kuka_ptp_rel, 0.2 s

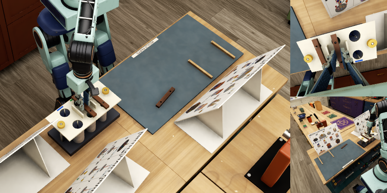R joints 14 35 -25 90 16 60 -52, 484 -282 150, -1 0 -100, 15 -99 0, 15. Torso joints 406. Base. Camera 1296 -801 1539, -41 42 -81, 62 78 9

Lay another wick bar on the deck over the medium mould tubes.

PTP_REL {A1 0.17, A2 0.43, A3 0.24, A4 0.64, A5 0.24, A6 -1.07, A7 -0.25}
GRIP(9.7)
